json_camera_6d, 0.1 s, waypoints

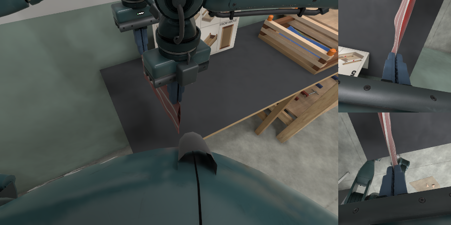R 14 -35 376, 0 59 81, 89 -38 27, 2. L -78 -187 487, 0 59 81, -88 38 -27, 2. Base. Head 7 54. Camera 501, 0 -58 -81
{"right": {"position": [0.014, -0.035, 0.376], "rotation": [-0.464, -0.717, 0.520, 0.886, -0.378, 0.270], "gripper": 0.002}, "left": {"position": [-0.078, -0.187, 0.487], "rotation": [0.467, 0.716, -0.518, -0.884, 0.380, -0.273], "gripper": 0.002}, "base": [0.000, 0.000, 0.000], "head": [0.119, 0.951]}

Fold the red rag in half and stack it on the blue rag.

{"right": {"position": [0.014, -0.055, 0.348], "rotation": [-0.462, -0.717, 0.521, 0.887, -0.376, 0.269], "gripper": 0.000}, "left": {"position": [-0.078, -0.207, 0.459], "rotation": [0.461, 0.722, -0.516, -0.888, 0.376, -0.266], "gripper": 0.000}, "base": [0.000, 0.000, 0.000], "head": [0.117, 0.950]}
